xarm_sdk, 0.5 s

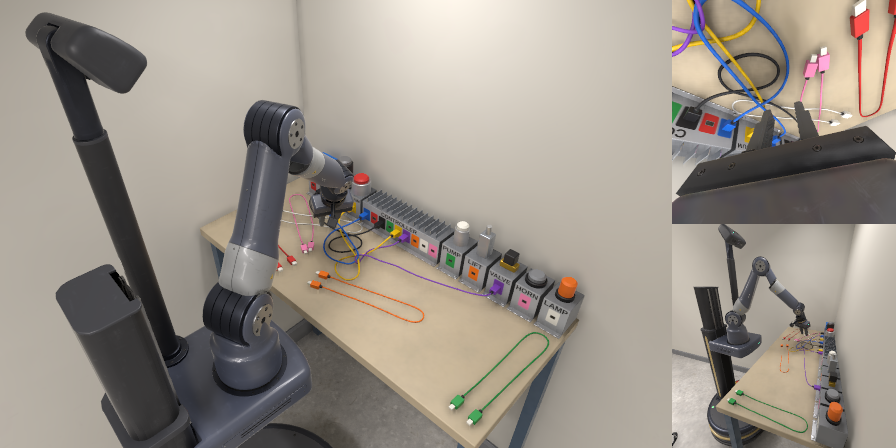R 499 242 93, 17 38 -91, -91 41 1, 32. Base. Camera -222 -645 939, 52 61 -60, 75 -66 -3
arm.set_servo_cartesian([498.7, 242.2, 92.7, 179.6, 24.9, -114.7])
arm.set_gripper_position(245)
base.move(0.0, 0.0, 0.0)

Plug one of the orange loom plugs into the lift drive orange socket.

arm.set_servo_cartesian([425.0, 157.1, 79.4, 179.1, 24.3, -81.0])
